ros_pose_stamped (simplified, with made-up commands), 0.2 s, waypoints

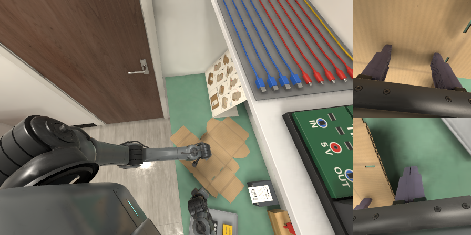R 257 -105 29, 33 0 -94, -94 -2 -33, 0. L 432 46 17, 21 0 -98, -1 100 0, 70. Base. Camera 199 43 970, 26 29 -92, 75 -67 0
right_pose: {position: {x: 0.2565, y: -0.1053, z: 0.0293}, orientation: {x: -0.704, y: 0.690, z: -0.118, w: 0.117}}
right_gripper: {position: 0.0000}
left_pose: {position: {x: 0.4319, y: 0.0460, z: 0.0174}, orientation: {x: -0.007, y: 0.994, z: 0.000, w: 0.105}}
left_gripper: {position: 0.0703}
base: {forward: 0.0000, left: 0.0000, turn_left: 0.000}

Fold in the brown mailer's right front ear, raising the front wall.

right_pose: {position: {x: 0.2546, y: -0.1041, z: 0.0211}, orientation: {x: -0.704, y: 0.690, z: -0.120, w: 0.119}}
right_gripper: {position: 0.0050}
left_pose: {position: {x: 0.4283, y: 0.0479, z: 0.0075}, orientation: {x: -0.007, y: 0.995, z: 0.000, w: 0.104}}
left_gripper: {position: 0.0712}
base: {forward: -0.0001, left: 0.0003, turn_left: 0.000}
